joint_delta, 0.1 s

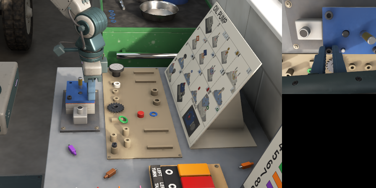R joints 14 15 -17 112 6 54 141, 441 -209 66, 0 1 -100, -9 100 1, 12. Torso joints 422. Base. Camera 431 -1311 766, 12 84 -53, 99 -11 5

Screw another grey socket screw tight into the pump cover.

R501500501500500500495510 B500500500
